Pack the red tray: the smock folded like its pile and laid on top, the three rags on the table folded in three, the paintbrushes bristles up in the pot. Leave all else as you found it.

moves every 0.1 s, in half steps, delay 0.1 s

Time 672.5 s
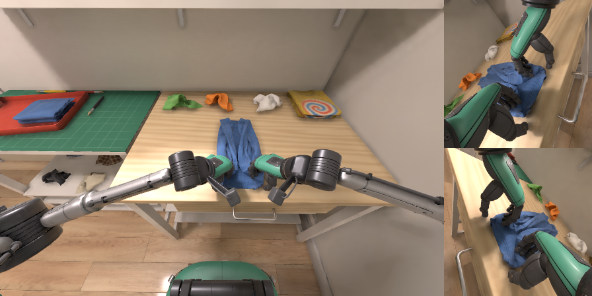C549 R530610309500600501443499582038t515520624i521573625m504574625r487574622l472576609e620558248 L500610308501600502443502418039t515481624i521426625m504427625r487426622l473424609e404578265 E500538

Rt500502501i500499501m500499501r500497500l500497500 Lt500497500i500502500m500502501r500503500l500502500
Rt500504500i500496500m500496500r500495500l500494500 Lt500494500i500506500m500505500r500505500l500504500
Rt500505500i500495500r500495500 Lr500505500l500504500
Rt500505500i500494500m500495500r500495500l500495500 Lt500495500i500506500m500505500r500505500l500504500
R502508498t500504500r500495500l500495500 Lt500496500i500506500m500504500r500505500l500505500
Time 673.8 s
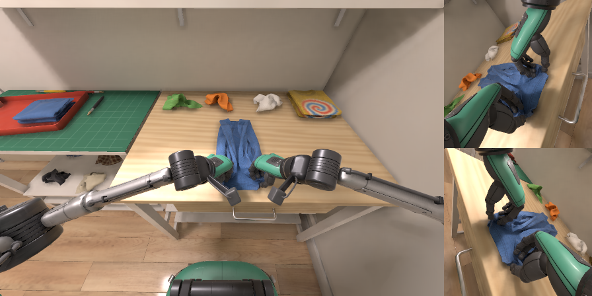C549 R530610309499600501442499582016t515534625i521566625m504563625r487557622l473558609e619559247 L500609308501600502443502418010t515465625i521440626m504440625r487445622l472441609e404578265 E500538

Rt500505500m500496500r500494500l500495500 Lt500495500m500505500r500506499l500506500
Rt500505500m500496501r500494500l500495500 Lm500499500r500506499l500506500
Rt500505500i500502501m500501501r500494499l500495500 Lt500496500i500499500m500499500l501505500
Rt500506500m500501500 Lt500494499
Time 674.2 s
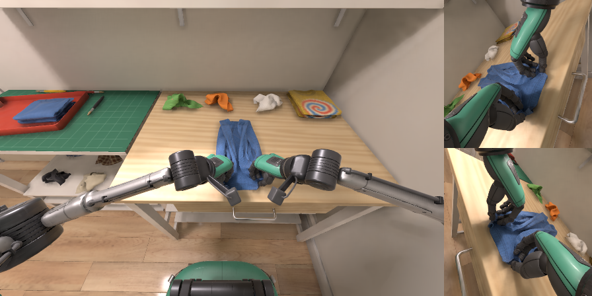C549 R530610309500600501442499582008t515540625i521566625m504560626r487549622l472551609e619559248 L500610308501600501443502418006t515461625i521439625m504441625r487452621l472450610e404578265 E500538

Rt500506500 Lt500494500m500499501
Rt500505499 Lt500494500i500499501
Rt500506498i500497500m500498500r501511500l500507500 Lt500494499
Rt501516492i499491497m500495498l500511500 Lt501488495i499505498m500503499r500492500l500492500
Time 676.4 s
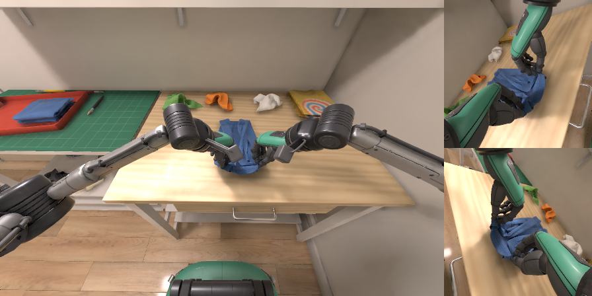C549 R531592317500599490442508581000t516549623i521564624m504561625r488558621l472560609e616556257 L499592316500599490443492418000t515455625i522440625m504441626r487448621l473446610e409570275 E500538

R502472532492500500500 L502472532492500500500
R502472532492500500500 L502472532492500500500
R502472532492500500500e482492535 L500472532490500501500
R502472534490500501500e482490535 L502472532490500501500
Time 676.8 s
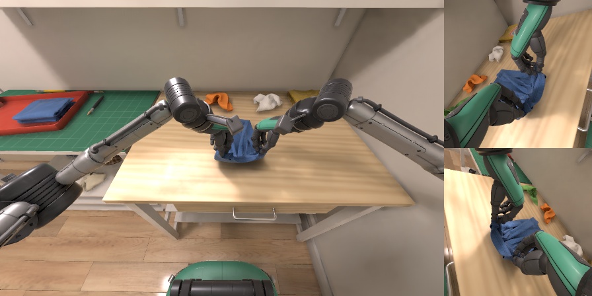C549 R531586323500599483442513581000t516549623i521564624m504561625r488558621l472560609e612556264 L499586323500599483443486419000t515455625i522440625m504441626r487448621l473446610e413567280 E500538

R502474532492500498500 L502474530492500500500
R503484518 L501482520
R500494506498500500500
R500498500
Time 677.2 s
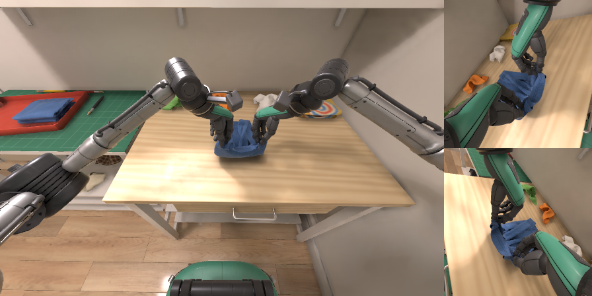C549 R531583327500598479442517580000t516549623i521564624m504561625r488558621l472560609e609555268 L499583327500598479443483419000t515455625i522440625m504441626r487448621l473446610e416565282 E500538

hold
hold
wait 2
R502502500 L498500500
hold
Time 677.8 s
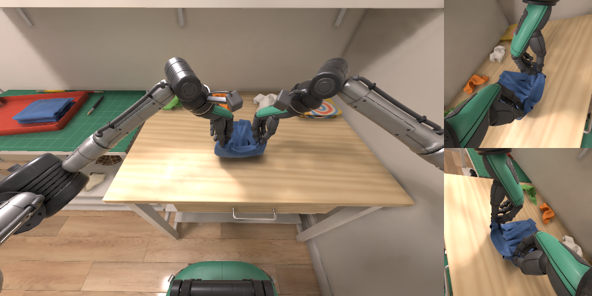C549 R531583327500598479442517580000t516549623i521564624m504561625r488558621l472560609e609555268 L499583327500598480443483419000t515455625i522440625m504441626r487448621l473446610e415565282 E500538

hold
L500500500
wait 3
B503500500
B510499500
B519497500
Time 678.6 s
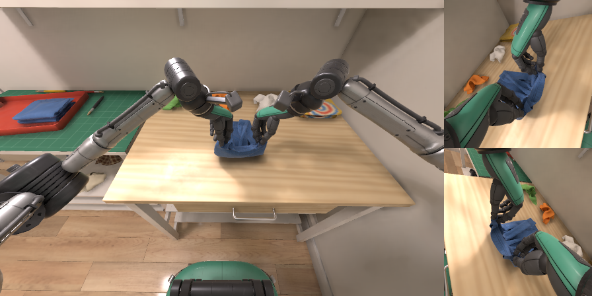C549 R531583328500598479442517580000t516549623i521564624m504561625r488558621l472560609e609555268 L499583327500598480443484419000t515455625i522440625m504441626r487448621l473446610e415565283 E500538

L500502506498500500500 B527496501
B531496501
L502502504 B531496501
B528497500
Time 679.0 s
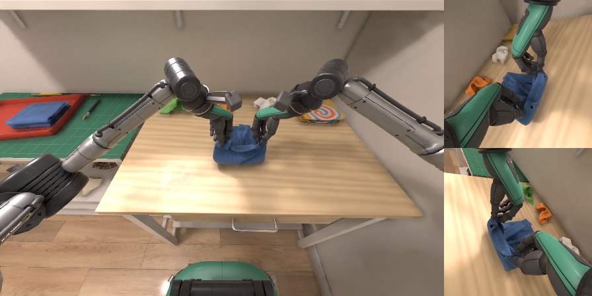C549 R531583327500598479442517580000t516549623i521564624m504561625r488558621l472560609e609555269 L499583327500598479443483419000t515455625i522440625m504441626r487448621l473446610e416565284 E500538

B523497500
B515498500
hold
hold
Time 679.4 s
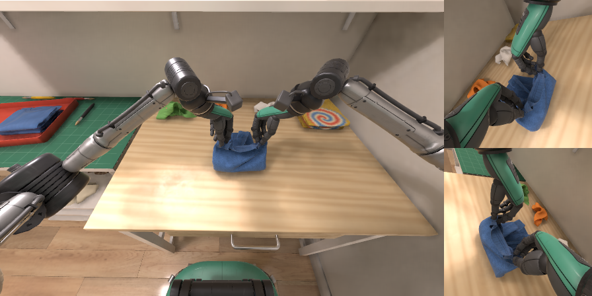C550 R531583327500598479442517580000t516549623i521564624m504561625r488558621l472560609e609555267 L499583327500598479443483419000t515455625i522440625m504441626r487448621l473446610e416565282 E500538

hold
hold
hold
hold
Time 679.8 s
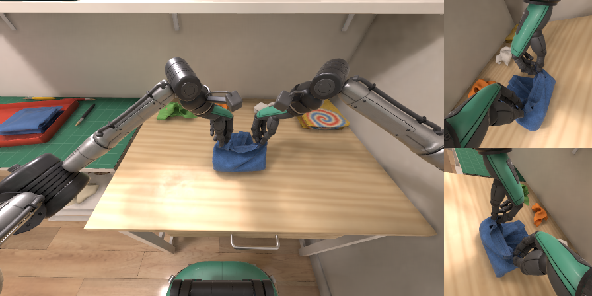C549 R531583328500598479442517580000t516549623i521564624m504561625r488558621l472560609e609555269 L499583327500598480443483419000t515455625i522440625m504441626r487448621l473446610e416565283 E500538

hold
hold
hold
R499502518494504498500 L497502518494498500500
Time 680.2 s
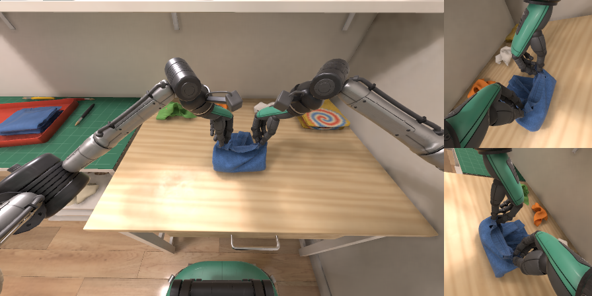C549 R531583327500598479442517580000t516549623i521564624m504561625r488558621l472560609e609555268 L499583327500598479443483419000t515455625i522440625m504441626r487448621l473446610e416565282 E500538

R498506538488506499500 L492506538486494503500
R494508548484508499500 L491508551484492503500
R496508548484508499500 L490508549484494503500
R496508544484508499500 L492506546486494503500
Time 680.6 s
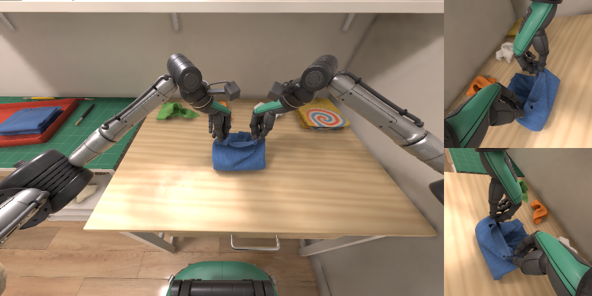C549 R530584335500596470446525580000t516549623i521564624m504561625r488558621l472560609e602556275 L497584334500596470447475419000t515455625i522440625m504441626r487448621l473446610e420563285 E500538

R498508544486506499500 L492508544486494503500
R500514544488504499500 L494514544488496503500
R500518544490502499500 L498520544490498503500
R502522542492500500500 L500522542490498501500
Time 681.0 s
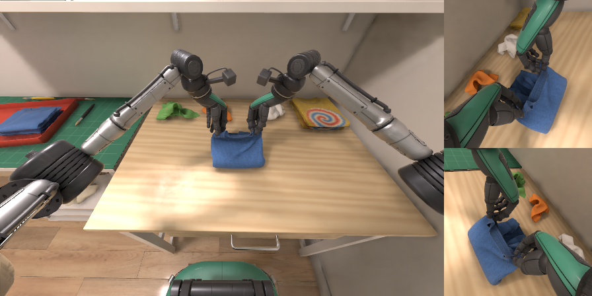C549 R529586343500592461449533580000t516549623i521564624m504561625r488558621l472560609e595555281 L495586342500592462450467420000t515455625i522440625m504441626r487448621l473446610e424561288 E500538

R502522542492500500500 L500522540492500500500
R502524540492500500500 L500524540492500500500
R502526540492500500500 L500526540492500500500
R504530538492500500500 L502530538492500500500
